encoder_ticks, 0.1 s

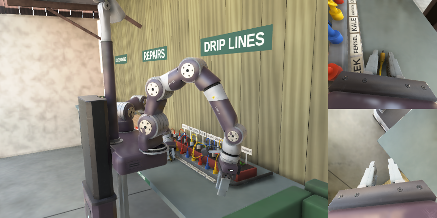R joints 61 15 38 99 -1 41 -29, 205 -448 182, -12 19 -97, 52 85 10, 32. L joints 33 81 37 17 -151 -92 -157, 412 287 19, -29 -76 -59, -93 37 -2, 25. Torso joints 796. Base. Camera -368 -1096 636, 46 87 -17, 88 -48 -4
2737,2217,2479,3173,2037,2520,1721,32,2420,2966,2474,2247,326,1000,264,25,796,0,0,2048

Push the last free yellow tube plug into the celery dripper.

2735,2226,2476,3174,2036,2514,1723,32,2420,2979,2464,2246,327,1004,263,25,799,0,0,2048
